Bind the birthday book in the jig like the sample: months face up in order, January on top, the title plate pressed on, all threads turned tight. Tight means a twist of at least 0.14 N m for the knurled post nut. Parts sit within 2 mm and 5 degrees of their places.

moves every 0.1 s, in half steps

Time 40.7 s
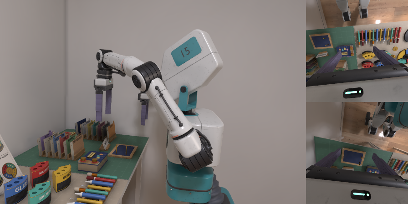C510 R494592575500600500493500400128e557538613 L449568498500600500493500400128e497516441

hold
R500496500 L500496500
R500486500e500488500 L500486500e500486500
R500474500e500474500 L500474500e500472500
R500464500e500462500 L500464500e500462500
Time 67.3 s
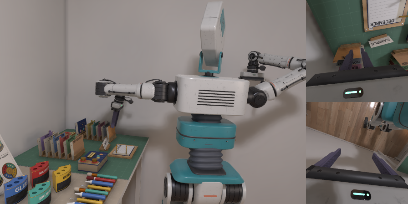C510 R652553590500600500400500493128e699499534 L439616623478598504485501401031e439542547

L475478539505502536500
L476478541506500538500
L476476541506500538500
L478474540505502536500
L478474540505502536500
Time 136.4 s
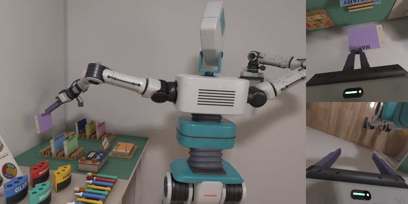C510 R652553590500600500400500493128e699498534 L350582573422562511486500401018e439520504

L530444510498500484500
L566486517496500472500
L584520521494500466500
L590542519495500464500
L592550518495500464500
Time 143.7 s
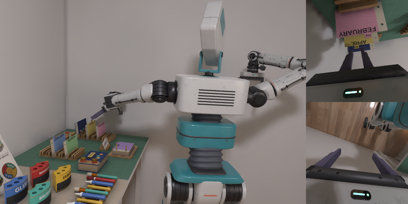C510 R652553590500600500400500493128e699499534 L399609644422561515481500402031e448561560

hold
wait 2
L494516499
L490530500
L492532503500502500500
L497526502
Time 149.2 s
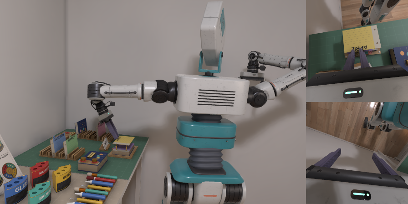C510 R652553590500600500400500493128e699499534 L452625589550586494486501401018e435544523

L500518500
L500518500
L500516500
L500510500
hold
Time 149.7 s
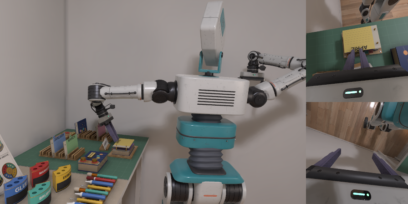C510 R651553590500600500400500493128e699499534 L452629589550586494486501401018e435546524

hold
L500516500
L500530500500500500513
L500524500
hold
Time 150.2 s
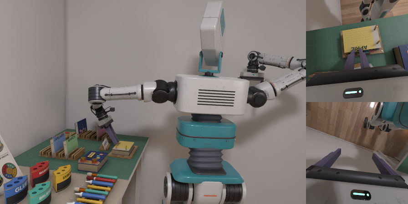C510 R651553590500600500400500493128e699499534 L452633589550586494486501401018e435548525

hold
hold
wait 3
L492474496502500506500
L483452491503500513500
L465460481503500523500
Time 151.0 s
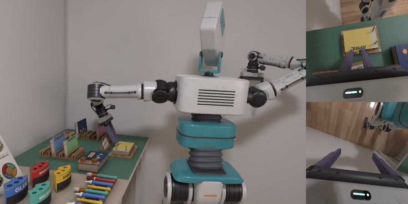C510 R651553590500600500400500493128e699499534 L450628588545589495486501401031e434543522

L452480474504500532500
L445490471505500536500
L445490471505500536500e506448462
L445488471505500536500e509452466
L444486473505500536500e510454467
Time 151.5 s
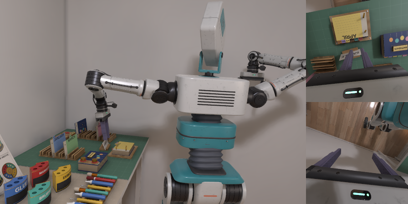C510 R652553590500600500400500493128e699499534 L437624581517599499486501401031e436527512

L444486470504500538500
L444486470504498538500
L444486470504500538500
L442482471504500538500
L444482473505500536500
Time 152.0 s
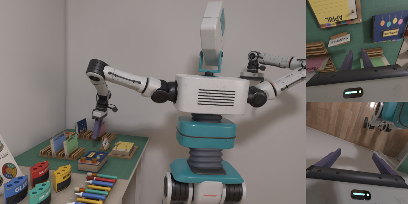C510 R652553590500600500400500493128e699499534 L420620572477597504486500401031e439515505

L445482471505500536500
L445482471504500538500
L445480471504500538500
L444480470504500538500
L444478470505500539500
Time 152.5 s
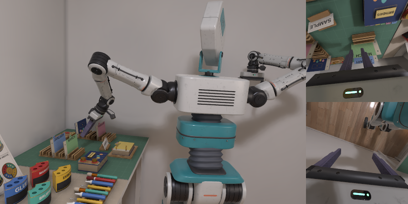C510 R652553590500600500400500493128e699499534 L405615564445583508486500401031e443509502

L445478471506500538500
L449476473505500536500
L459480479503500530500
L469486486503500523500
L481492492503500513500
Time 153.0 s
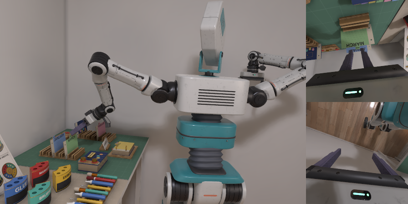C510 R652553590500600500400500493128e699499534 L393609557423563511486500401031e442509501

hold
hold
hold
hold
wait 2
L494516499498498501500
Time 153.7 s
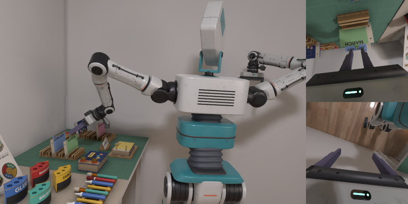C510 R652553590500600500400500493128e699499534 L392609557422561511486500401031e442510501

L490532500
L493534500
L497528500
L500516500
hold
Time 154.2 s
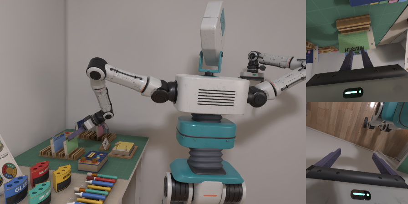C510 R652553590500600500400500493128e699499534 L390616557421561510487500401031e440515505

hold
L500500500500500500469
hold
hold
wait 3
L496472501
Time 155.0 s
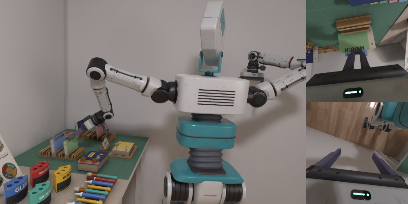C510 R652553590500600500400500493128e699499534 L390616557421561510487500401018e439515505

L493440500
L491416502
L492408503499500496500
L510432510498500484500
L533464520496500472500
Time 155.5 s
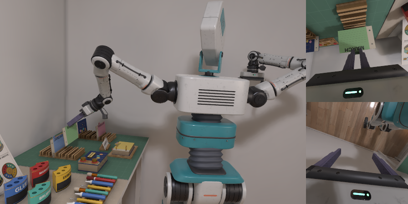C510 R652553590500600500400500493128e699498534 L390596558425565510487500401018e448501497

L547496525496500468500
L554520524496500465500
L555530523496500462500
L555528523496500462500
L557528522495500464500
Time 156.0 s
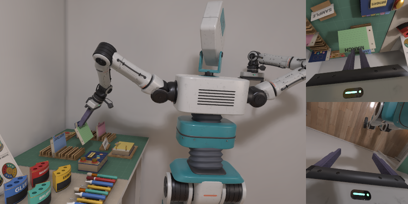C510 R651553590500600500400500493128e699499534 L404600565451587507487500401018e448499499

L558528523495500464500
L558526523496500462500
L560524522496500462500
L560524522495500464500
L558524523495500464500
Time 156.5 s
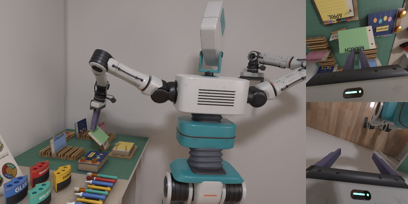C510 R652553590500600500400500493128e699499534 L420607571483599502486500401018e443507503

L558522523495500464500
L558520523496500462500
L558520523496500462500
L558520523495500464500
L558520523495500464500
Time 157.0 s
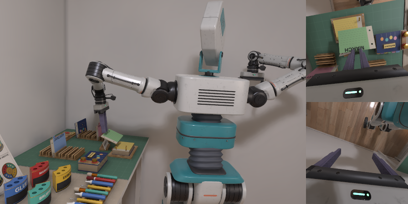C510 R652553590500600500400500493128e699499534 L437613578519598497486500401018e437520510

L557520522495500464500
L557520522496500465500
L554522521496500468500
L537536515497500477500
L518546507499500488500
